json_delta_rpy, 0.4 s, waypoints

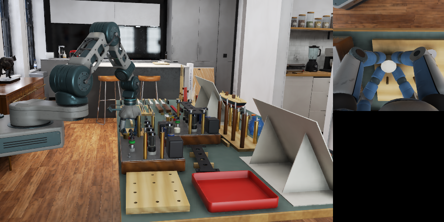R 518 107 32, 0 0 -100, 93 38 0, 24, tips 0 -20 157, 21 0 157, 0 22 157, -22 0 157. Base. Camera -113 -1197 470, 53 82 -21, 84 -54 2

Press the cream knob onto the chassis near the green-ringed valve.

{"arm": {"position": {"x": 0.1, "y": 0.1, "z": 31.9}, "grip": 0.06, "thumb": {"thumb_x": 0.0, "thumb_y": 13.7, "thumb_z": -6.9}, "index": {"index_x": -20.0, "index_y": 0.0, "index_z": -10.4}, "middle": {"middle_x": 0.0, "middle_y": -22.1, "middle_z": -11.4}, "ring": {"ring_x": 19.7, "ring_y": 0.0, "ring_z": -10.0}}}
